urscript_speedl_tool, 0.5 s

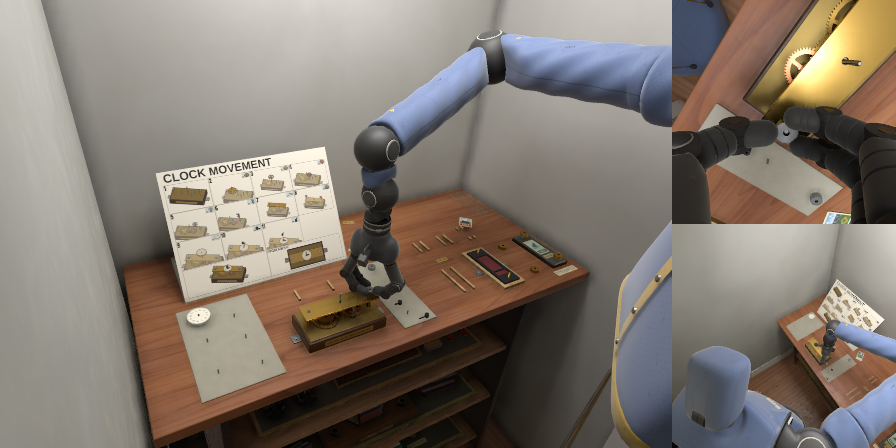R 107 692 819, 0 100 0, -88 0 47, 7, tips 0 -17 157, 15 9 159, -15 16 163. Base. Camera 1630, 2 53 85, 100 -4 0

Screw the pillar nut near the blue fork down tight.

speedl(in_tool([0.000, 0.000, 0.000, 0.00, 0.00, 0.00]), a=5)
rq_move(213)
set_thumb([0.000, -0.027, 0.006])
set_index([0.000, 0.032, 0.003])
set_middle([0.000, 0.033, 0.003])
set_base([0.000, 0.000, 0.000])
